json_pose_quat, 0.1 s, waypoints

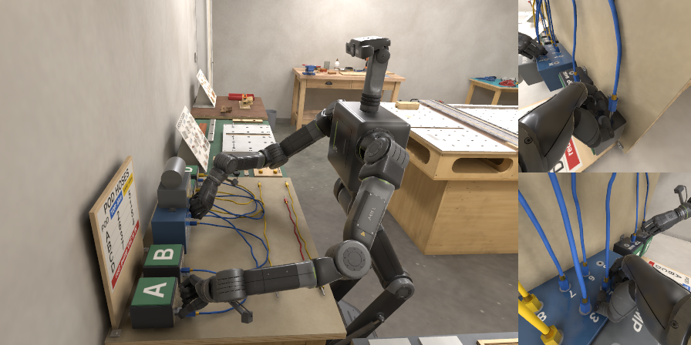R 614 1 99, 82 -8 -56, -17 91 -38, 11, tips 19 29 106, 18 66 107, 7 44 72, -10 40 64, -21 39 56. L 607 411 35, 80 12 -59, 6 96 27, 7, tips 18 -32 106, 21 -63 107, 6 -44 73, -10 -40 65, -21 -40 58. Base. Camera 482 1093 784, -10 -90 -43, -99 9 5
{"right": {"position": [0.614, 0.001, 0.099], "rotation": [0.447, -0.167, 0.869, -0.135], "gripper": 0.011, "thumb": [0.019, 0.029, 0.106], "index": [0.018, 0.066, 0.107], "middle": [0.007, 0.044, 0.072], "ring": [-0.010, 0.040, 0.064], "little": [-0.021, 0.039, 0.056]}, "left": {"position": [0.607, 0.411, 0.035], "rotation": [0.437, 0.085, 0.889, 0.110], "gripper": 0.007, "thumb": [0.018, -0.032, 0.106], "index": [0.021, -0.063, 0.107], "middle": [0.006, -0.044, 0.073], "ring": [-0.010, -0.040, 0.065], "little": [-0.021, -0.040, 0.058]}, "base": [0.000, 0.000, 0.000]}

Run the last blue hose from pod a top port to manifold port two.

{"right": {"position": [0.613, 0.000, 0.100], "rotation": [0.446, -0.168, 0.869, -0.134], "gripper": 0.010, "thumb": [0.018, 0.029, 0.106], "index": [0.018, 0.066, 0.108], "ring": [-0.010, 0.040, 0.066], "little": [-0.021, 0.039, 0.059]}, "left": {"position": [0.583, 0.413, 0.035], "rotation": [0.403, 0.055, 0.906, 0.118], "gripper": 0.012, "thumb": [0.017, -0.028, 0.107], "index": [0.017, -0.066, 0.108], "middle": [0.006, -0.044, 0.074], "ring": [-0.010, -0.040, 0.066], "little": [-0.021, -0.039, 0.059]}}
